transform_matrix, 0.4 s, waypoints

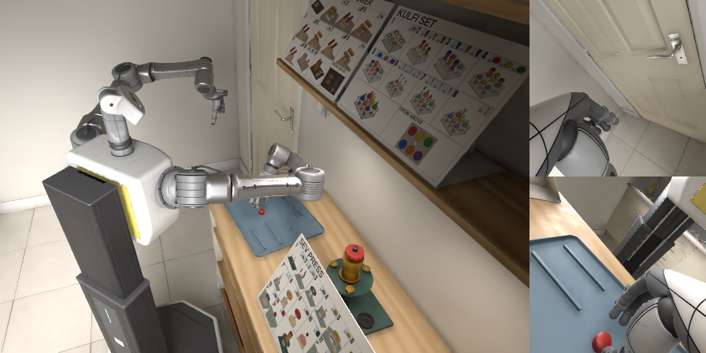R 485 -251 59, 0 0 -100, -95 31 0, 35, tips 14 25 134, 26 76 135, 7 77 135, -11 44 72. L 661 83 318, 0 0 -100, -94 -35 0, 104, tips 9 10 133, 25 -112 135, 6 -113 135, -11 -113 131. Base. Camera -556 -848 1083, 70 40 -59, 49 -87 1
right matrix: -0.308 -0.951 0.001 0.485 -0.951 0.308 -0.004 -0.251 0.003 -0.003 -1.000 0.059; gripper: 0.035; thumb: 0.014 0.025 0.134; index: 0.026 0.076 0.135; middle: 0.007 0.077 0.135; ring: -0.011 0.044 0.072
left matrix: 0.345 -0.938 -0.002 0.661 -0.938 -0.345 0.001 0.083 -0.002 0.001 -1.000 0.318; gripper: 0.104; thumb: 0.009 0.010 0.133; index: 0.025 -0.112 0.135; middle: 0.006 -0.113 0.135; ring: -0.011 -0.113 0.131
base: 0.000 0.000 0.000

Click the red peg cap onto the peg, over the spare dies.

right matrix: -0.308 -0.951 0.001 0.484 -0.951 0.308 -0.003 -0.249 0.003 -0.002 -1.000 0.025; index: 0.026 0.077 0.136; ring: -0.011 0.044 0.071
left matrix: 0.345 -0.939 -0.002 0.661 -0.939 -0.345 0.001 0.083 -0.002 0.001 -1.000 0.318
